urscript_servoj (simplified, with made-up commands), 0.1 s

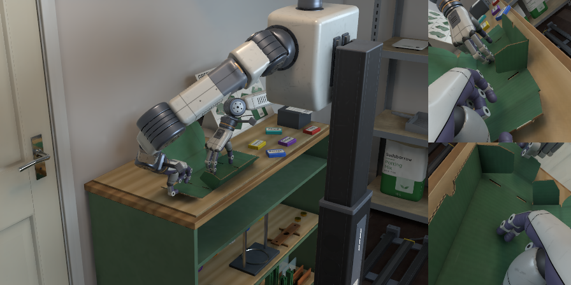R joints 28 35 -65 98 58 -52 -33, 392 -61 30, -3 -7 -100, 15 99 -7, 84, tips 15 -3 124, 24 97 125, 6 94 125, -10 40 66, -22 39 59. L joints 41 58 -86 92 127 -35 -97, 384 190 43, 1 -23 -97, -2 97 -23, 28, tips 17 -16 107, 16 -75 108, 6 -44 75, -10 -41 66, -21 -39 60. Torso joints 889. Base. Camera -677 1542 903, 52 -76 -38, -82 -57 0
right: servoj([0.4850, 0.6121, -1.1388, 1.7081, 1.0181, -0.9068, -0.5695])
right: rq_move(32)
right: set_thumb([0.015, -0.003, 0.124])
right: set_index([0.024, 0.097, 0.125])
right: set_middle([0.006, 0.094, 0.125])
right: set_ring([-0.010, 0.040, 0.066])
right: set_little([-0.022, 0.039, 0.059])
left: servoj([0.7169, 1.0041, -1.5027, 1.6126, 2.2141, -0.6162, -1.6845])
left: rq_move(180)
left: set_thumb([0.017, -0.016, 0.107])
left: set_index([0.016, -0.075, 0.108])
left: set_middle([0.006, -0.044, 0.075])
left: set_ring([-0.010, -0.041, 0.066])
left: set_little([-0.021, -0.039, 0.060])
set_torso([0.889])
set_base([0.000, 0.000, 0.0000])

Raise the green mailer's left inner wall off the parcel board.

right: servoj([0.4964, 0.5883, -1.1528, 1.6647, 1.0119, -0.9343, -0.5652])
right: rq_move(5)
right: set_middle([0.005, 0.114, 0.125])
right: set_ring([-0.010, 0.041, 0.066])
right: set_little([-0.021, 0.039, 0.059])
left: servoj([0.7113, 0.9888, -1.4822, 1.6223, 2.2721, -0.6289, -1.7190])
left: rq_move(197)
left: set_thumb([0.016, -0.023, 0.104])
left: set_index([0.017, -0.076, 0.108])
left: set_ring([-0.010, -0.040, 0.065])
set_torso([0.887])
set_base([0.000, 0.000, -0.0005])
